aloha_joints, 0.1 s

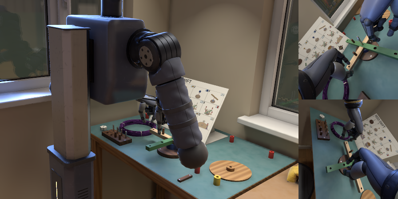R joints 10 22 -57 131 10 -81 17, 310 16 138, 1 0 -100, 67 74 0, 9, tips 15 30 124, 15 64 126, 6 43 75, -10 40 66, -21 39 59. L joints -7 42 -27 134 21 -66 19, 365 157 126, 3 -2 -100, -87 49 -4, 10, tips 15 -29 124, 15 -65 126, 6 -44 74, -10 -40 66, -21 -39 60. Torso joints 778. Base. Camera -589 -953 658, 63 73 -28, 76 -64 4
[-0.122, 0.730, -0.474, 2.341, 0.369, -1.144, 0.328, 0.10, 0.015, -0.029, 0.124, 0.015, -0.065, 0.126, 0.006, -0.044, 0.074, -0.010, -0.040, 0.066, -0.021, -0.039, 0.060, 0.169, 0.383, -0.991, 2.293, 0.178, -1.413, 0.304, 0.10, 0.015, 0.030, 0.124, 0.015, 0.064, 0.126, 0.006, 0.043, 0.075, -0.010, 0.040, 0.066, -0.021, 0.039, 0.059, 0.778, 0.000, 0.000, 0.000]

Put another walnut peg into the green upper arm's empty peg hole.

[-0.305, 0.924, -0.360, 2.375, 0.470, -0.955, 0.304, 0.11, 0.015, -0.030, 0.124, 0.015, -0.065, 0.126, 0.006, -0.044, 0.074, -0.010, -0.040, 0.066, -0.021, -0.039, 0.060, 0.297, 0.365, -0.912, 2.218, 0.369, -1.422, 0.223, 0.10, 0.015, 0.030, 0.125, 0.015, 0.064, 0.125, 0.006, 0.043, 0.075, -0.010, 0.040, 0.066, -0.021, 0.039, 0.059, 0.778, 0.000, 0.000, 0.000]
